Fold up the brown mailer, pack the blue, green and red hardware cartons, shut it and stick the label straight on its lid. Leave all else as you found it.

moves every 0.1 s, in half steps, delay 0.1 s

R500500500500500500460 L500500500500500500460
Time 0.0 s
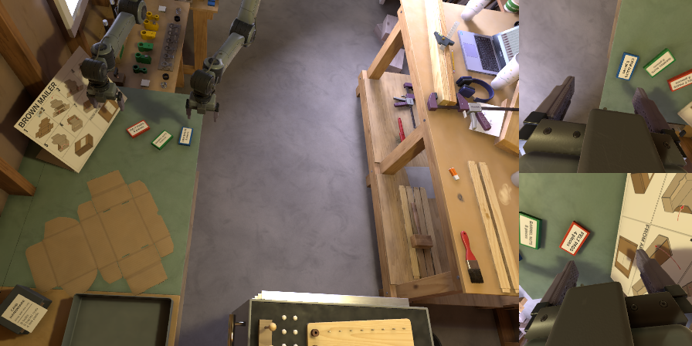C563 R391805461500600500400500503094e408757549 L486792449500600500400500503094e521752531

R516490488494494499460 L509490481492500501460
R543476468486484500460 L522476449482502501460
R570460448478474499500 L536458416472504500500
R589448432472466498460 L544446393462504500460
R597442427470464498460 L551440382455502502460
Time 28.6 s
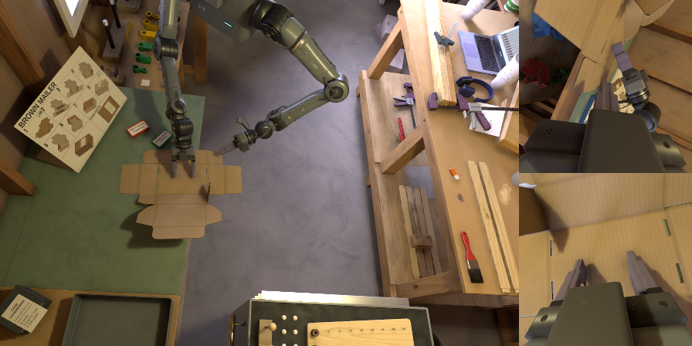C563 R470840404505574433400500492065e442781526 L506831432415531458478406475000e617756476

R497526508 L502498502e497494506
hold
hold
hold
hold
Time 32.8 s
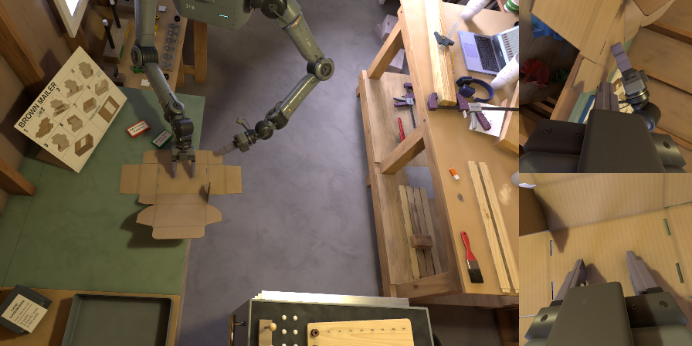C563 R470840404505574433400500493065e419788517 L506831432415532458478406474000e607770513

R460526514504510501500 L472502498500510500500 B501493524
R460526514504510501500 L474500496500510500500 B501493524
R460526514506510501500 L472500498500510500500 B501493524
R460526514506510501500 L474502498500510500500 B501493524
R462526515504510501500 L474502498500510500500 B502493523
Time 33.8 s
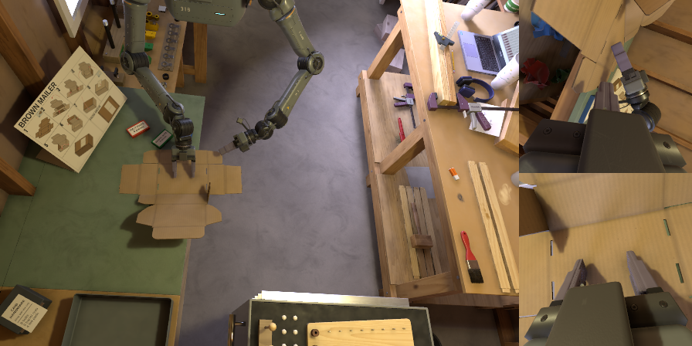C563 R470840404505574433400500493065e410790510 L506831432415531458478406475000e598773522

R466526513504508501500 L478502499502508500500 B501494520
R468526514504508501500 L478502499500508500500 B501494520
R468526514504508501500 L478500499500508498500 B501495520
R468526514504508501500 L478500499500508498500 B501495519
R472526512506506501500e487500506 L482502499500506500500 B501495518
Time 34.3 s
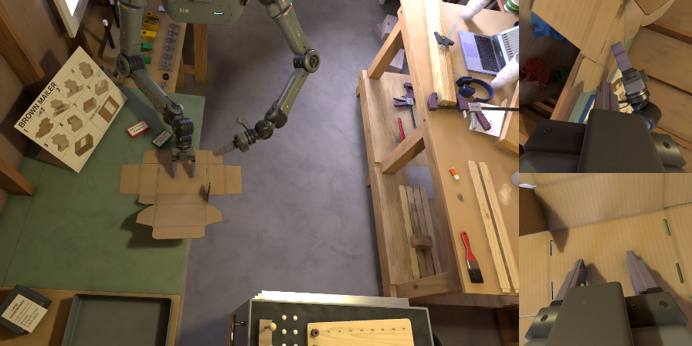C563 R470840404505574433400500493065e406791506 L506831432415532458477406475000e594774524

R472526512506506501500 L482502499500506500500 B501495517
R474526512504506501500 L482502501500508500500 B501495516
R476526513504506501500 L484500500500506500500 B501495516
R476526511504506501500 L484502500502506500500 B501496515
R478526511504504501500 L484502502502506500500 B500496514
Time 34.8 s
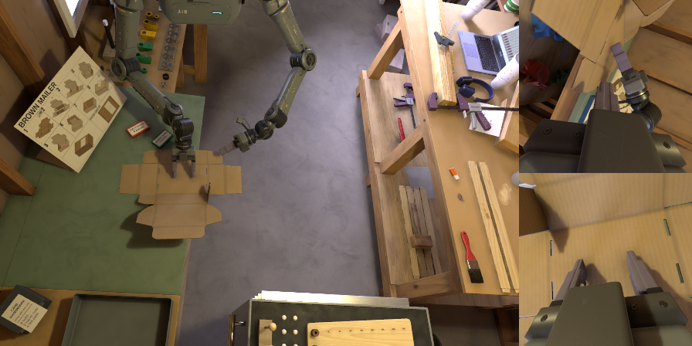C563 R470840404505574433400500493065e402791502 L506831432415531458478406475000e590774526

R480526511504504501500 L488500498500504500500 B500497512
R482526512504504501500 L490502501500504500500 B501497512
R482526512506504501500 L490502503500504500500 B501497511
R486526510 L490500501500504500500 B500497510
R486526510504502501500 L492500503500504498500 B500497508
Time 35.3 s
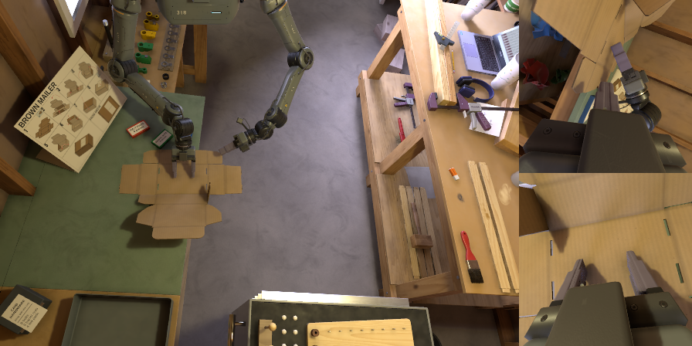C563 R470840404505574433400500493065e400791500 L506831432415531457478406475000e588775528

R488526510504502501500 L494502501 B501498507
R488526510 L494502501500502500500 B501498507
R491526509504502501500 L495502503 B500499506
R495526507 L495500503500502500500 B500499504
R497526508 B500499503
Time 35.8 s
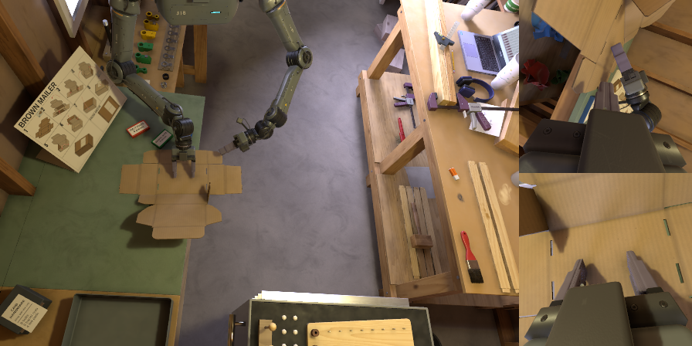C563 R470840404505574433400500493065e399791498 L506831432415532457478406475000e587775528

R499526508506500501500 L502500502500502500500
R499526508 L501502504
hold
hold
R501482504502500500500 L500508528502498502500
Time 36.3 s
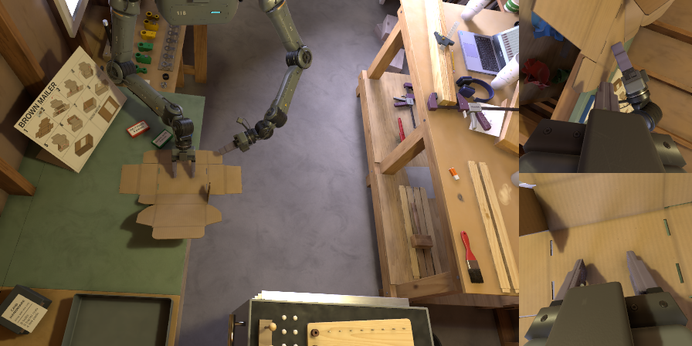C563 R470840404505574433400500493065e399791498 L506831432415531458478406475000e586774528

R500468502508500501500 L500518557501496504500
R496474485518502503500 L493536576503494508500
R490496470527502506500 L484546570505494511500
R484502459529500506500 L476556541503494510500
R482506459532500505500 L471560506501494508500
